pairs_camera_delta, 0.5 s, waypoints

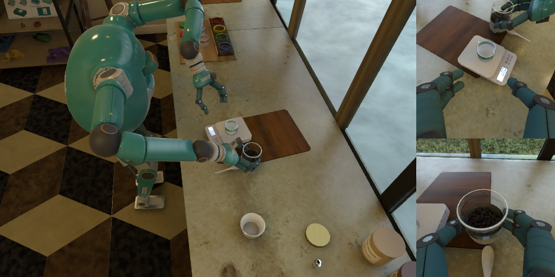R 156 68 1146, 77 11 63, 37 73 -58, 62, tips 0 -43 145, 12 37 146, -12 36 146. L 26 -136 1233, 42 84 34, -72 53 -44, 77, tips 0 48 145, 12 -47 147, -12 -46 146. Base. Camera 983, 1 -63 -78

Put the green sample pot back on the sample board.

R: position x=-14 y=-42 z=-39 rotation rx=-4.9 ry=-7.5 rz=-1.0 grip=-15 thumb thumb_x=+0 thumb_y=+39 thumb_z=-12 index index_x=+0 index_y=-32 index_z=-9 middle middle_x=+0 middle_y=-32 middle_z=-9 | L: position x=+0 y=+0 z=+0 grip=+1 thumb thumb_x=+0 thumb_y=+0 thumb_z=+0 index index_x=+0 index_y=+0 index_z=+0 middle middle_x=+0 middle_y=+0 middle_z=+0 | base forward=+0 left=+0 turn_left=+0.0
